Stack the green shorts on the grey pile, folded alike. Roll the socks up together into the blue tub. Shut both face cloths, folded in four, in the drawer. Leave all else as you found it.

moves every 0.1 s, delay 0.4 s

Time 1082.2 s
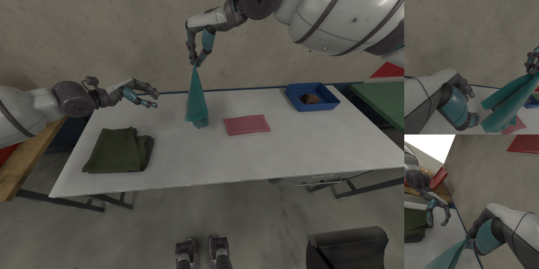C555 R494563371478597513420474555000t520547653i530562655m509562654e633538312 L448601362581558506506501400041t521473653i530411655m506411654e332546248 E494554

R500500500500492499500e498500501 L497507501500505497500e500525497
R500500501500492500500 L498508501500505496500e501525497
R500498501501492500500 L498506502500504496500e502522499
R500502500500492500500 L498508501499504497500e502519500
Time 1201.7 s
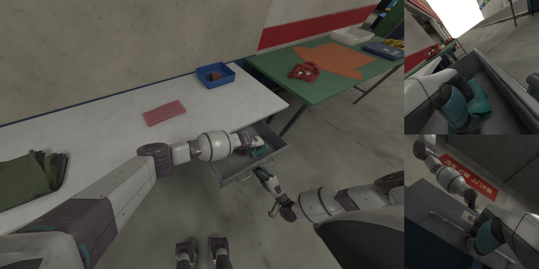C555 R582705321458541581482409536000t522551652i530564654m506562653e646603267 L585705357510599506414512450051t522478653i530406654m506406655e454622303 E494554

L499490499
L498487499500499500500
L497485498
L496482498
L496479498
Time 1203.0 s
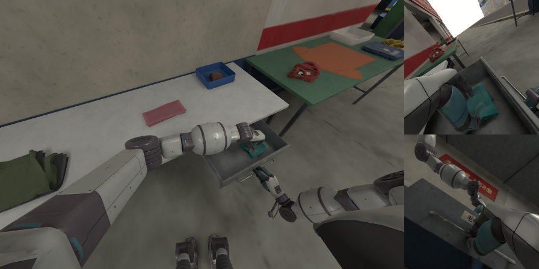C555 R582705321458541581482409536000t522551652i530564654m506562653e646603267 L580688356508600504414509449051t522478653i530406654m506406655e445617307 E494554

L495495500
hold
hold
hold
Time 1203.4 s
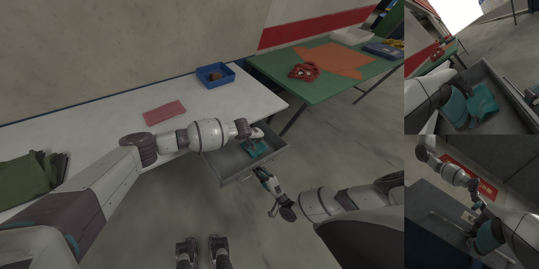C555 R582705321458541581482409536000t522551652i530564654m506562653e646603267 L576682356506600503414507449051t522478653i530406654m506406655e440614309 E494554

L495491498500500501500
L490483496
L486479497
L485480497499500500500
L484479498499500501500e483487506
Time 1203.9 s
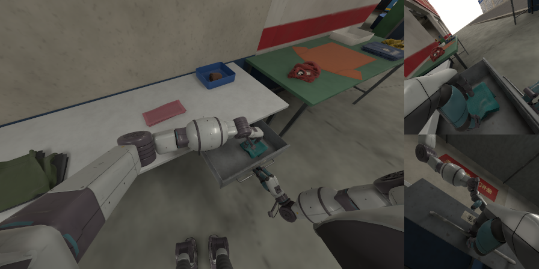C555 R582705321458541581482409536000t522551652i530564654m506562653e646603267 L574681356505600503414506449051t522478653i530406654m506406655e439614310 E494554

L484479498499500501500e483486507
L482479500499500501500
L479481500
L476481502499500501500
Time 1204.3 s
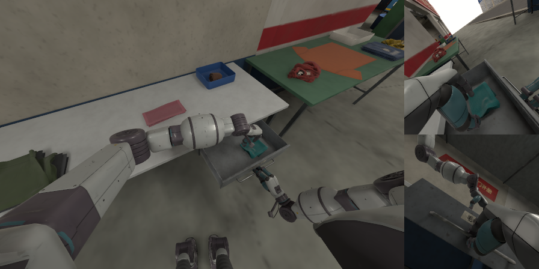C555 R582705321458541581482409536000t522551652i530564654m506562653e646603267 L569673355504600503414505449051t522478653i530406654m506406655e433611311 E494554

L474484502
L472484506
L467485510
L463485515499500501500e470483500
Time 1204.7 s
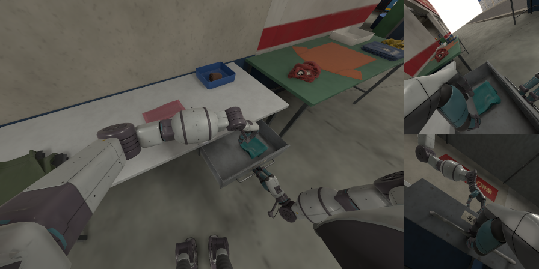C555 R582705321458541581482409536000t522551652i530564654m506562653e646603267 L562665354503600502414504449051t522478653i530406654m506406655e425606313 E494554

L459486518e468481499
L456487522e467481496
L453489523e467483494
L451491524e468484493
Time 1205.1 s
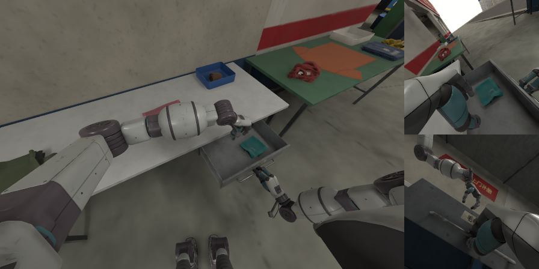C555 R582705321458540581482409536000t522551652i530564654m506562653e646603267 L549657357503600502414503449051t522478653i530406654m506406655e413601313 E494554

L450495524499500501500e470486491
L450498524e472487490
L450499523e473488489
L450500523e474490488
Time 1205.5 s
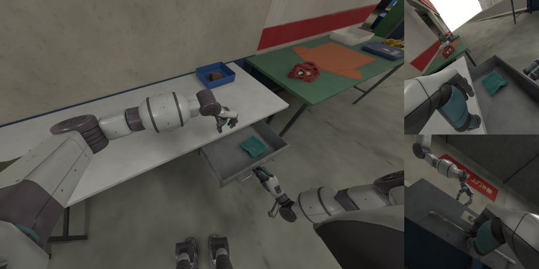C555 R582705321458541581482409536000t522551652i530564654m506562653e646603267 L533653365502600501414502449051t522478653i530406654m506406655e399594311 E494554

L450500523e476491488
L450500523
L450501523
L452501524
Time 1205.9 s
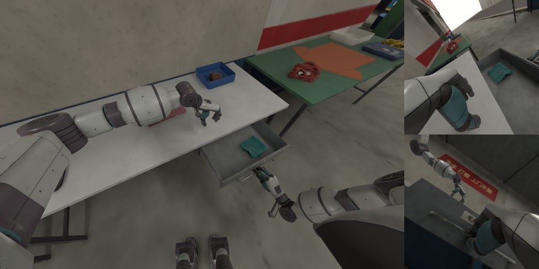C555 R582705321458541581482409536000t522551652i530564654m506562653e646603267 L508651376501600500414501449051t522478653i530406654m506406655e386588307 E494554

L454501523
L456501522e489494494
L459501522e492494496
L461500522e495496497
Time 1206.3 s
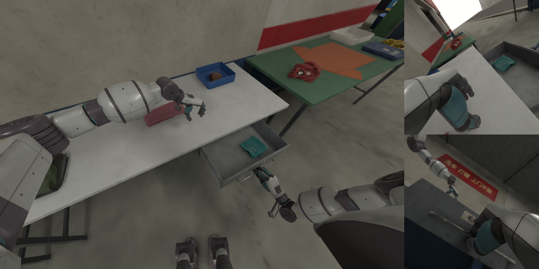C555 R582705321458541581482409536000t522551652i530564654m506562653e646603267 L487651387501600500414501449051t522478653i530406654m506406655e377585301 E494554

L464500520
L468502519
L471503518
L473504518
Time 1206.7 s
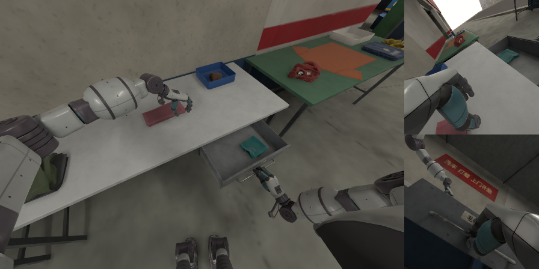C555 R582705321458541581482409536000t522551652i530564654m506562653e646603267 L468651396501600500414501449051t522478653i530406654m506406655e372583299 E494554

L475507516501499501500
L477508515
L479508515
L481508514e507500506
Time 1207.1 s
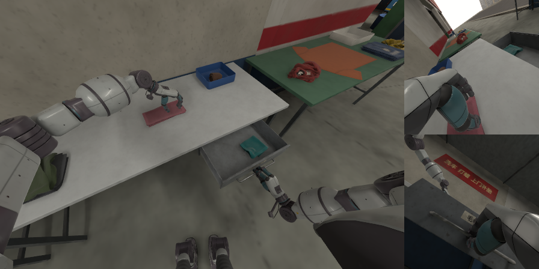C555 R582705321458541581482409536000t522551652i530564654m506562653e646603267 L454652405502600500414501449051t522478653i530406654m506406655e372583298 E494554

L482508513e507499506
L483507513
L484508511
L490505507
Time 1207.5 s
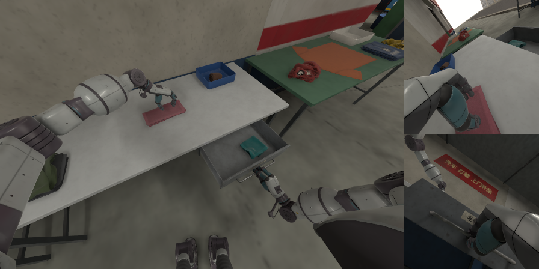C555 R582705321458541581482409536000t522551652i530564654m506562653e646603267 L443655412501600501414501448051t522478653i530406654m506406655e374585299 E494554

hold
hold
hold
L502505498500501500500
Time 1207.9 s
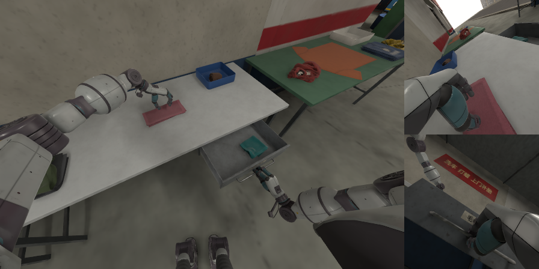C555 R582706321458541581482409536000t522551652i530564654m506562653e646603267 L437659417501600500414501448051t522478653i530406654m506406655e378585302 E494554

L503511497500502500500
L503514497500503500500
L502513499
L501514499
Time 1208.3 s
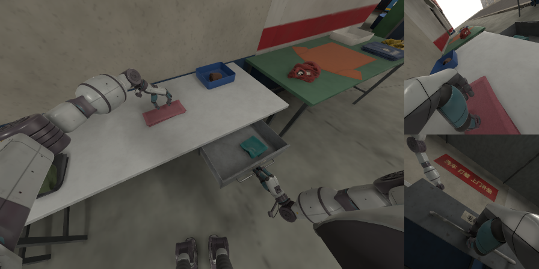C555 R582705321458541581482409536000t522551652i530564654m506562653e646603267 L435659418501600501414501448051t522478653i530406654m506406655e378585302 E494554

L500514499
L500508500
hold
hold
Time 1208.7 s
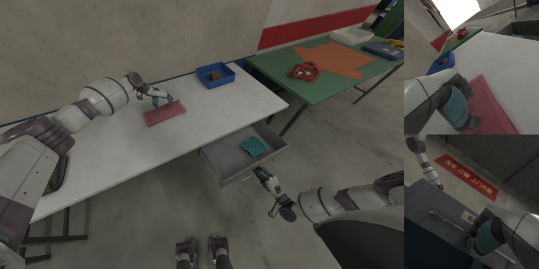C555 R582705321458541581482409536000t522551652i530564654m506562653e646603267 L436665418501600501413501451051t522478653i530406654m506406655e380588302 E494554

hold
hold
L500503500
L500506500
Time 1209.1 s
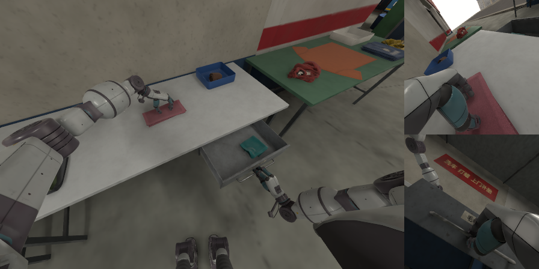C555 R582705321458541581482409536000t522551652i530564654m506562653e646603267 L436668417501600501413501451051t522478653i530406654m506406655e382590302 E494554

L500507499
L500505499
L500505499
hold
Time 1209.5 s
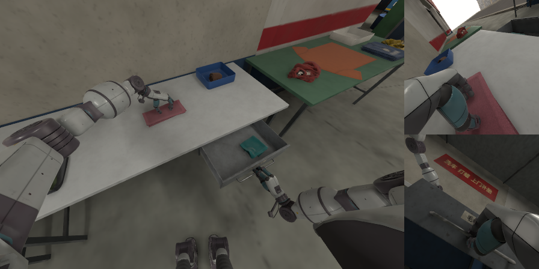C555 R582706321458541581482409536000t522551652i530564654m506562653e646603267 L436669418501600501413501451051t522478653i530406654m506406655e382590302 E494554

hold
hold
hold
Lt500499500
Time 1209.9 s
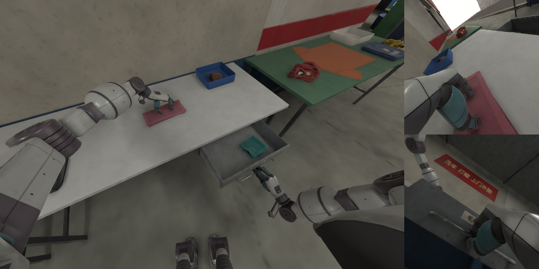C555 R582706322458541581482409536000t522551652i530564654m506562653e646603267 L437670418501600501413501451050t521478653i530407654m506407655e382591303 E494554

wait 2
Lt500496500i500503500m500504500
Lt500495500i500504500m500505500
Li500504500m500505500
L499504500t500495500i500504500m500505500
Lt500495500i500504500m500505500
Lt500495500i500504500m500505500
Lt500494500i500504500m500505500
Lt500494500i500504500m500505500
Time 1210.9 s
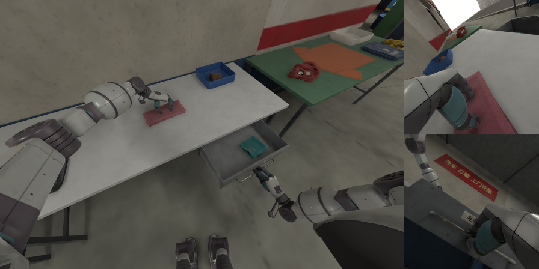C555 R582706322458541581482409536000t522551652i530564654m506562653e646603267 L437670418501600501413501451044t521475653i530410654m506411654e382591303 E494554

Lt500494499i500504500m500505500
Lt501494499i500504500m500505500
Lt501494500i500504500m500505500
Li500504500m500505500
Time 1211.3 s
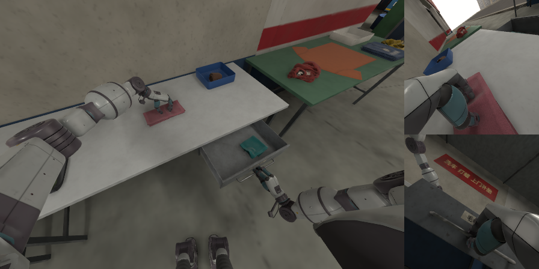C555 R582706322458541581482409536000t522551652i530564654m506562653e646603267 L436670418501600501413501451036t521472654i530414654m506416654e382591303 E494554

Lt500496500i500504500m500505500
Lt500494500i500505500m500505500
L500505499t500494500i500505500m500505500
Lt500494500i500505500m500506500
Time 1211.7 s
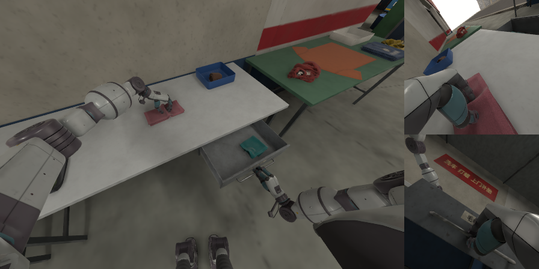C555 R582706322458541581482409536000t522551652i530564654m506562653e646603267 L436670418501600501413501451024t521466653i530419654m506422655e382591303 E494554

Lt500497499i500505500m500506500
L499505499i500506500m500506500
Li500506500m500506499
Li500506500m500506500
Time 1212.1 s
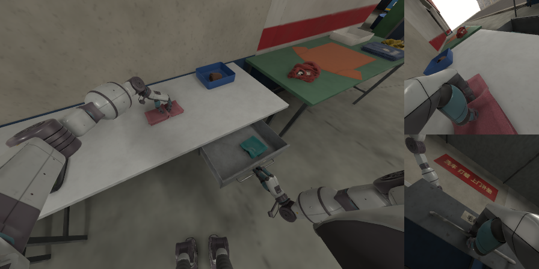C555 R582706322458541581482409536000t522551652i530564654m506562653e646603267 L437670418501600501413501451016t521463654i530424655m506427655e382591303 E494554

Li500507500m500506500
Li500507499m500505499
Lt501491498i500506498m500504498
Lt503476493i500514494m501508496
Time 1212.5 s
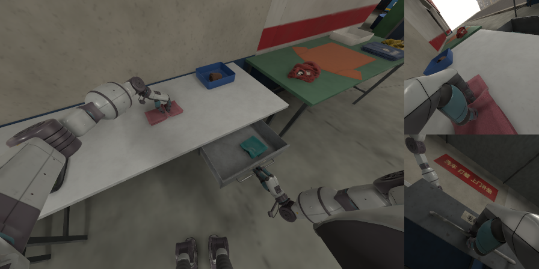C555 R582706322458541581482409536000t522551652i530564654m506562653e646603267 L437670418501600501413501451009t521462653i530430655m506434655e382591303 E494554

Lt505463486i499522489m501512493
Lt505460484i498524488m501513493
L499504499m501513493
Li498524488
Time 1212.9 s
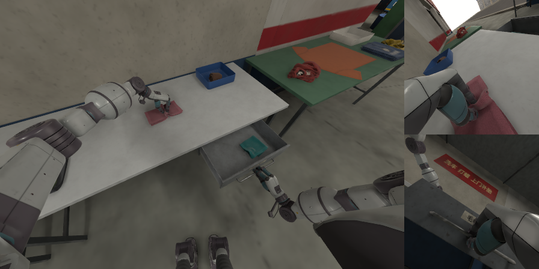C555 R582706322458541581482409536000t522551652i530564654m506562653e646603267 L437670418501600501413502451005t520463654i530436655m506438655e382591303 E494554

L499505499t505461483
hold
Li498525488
hold
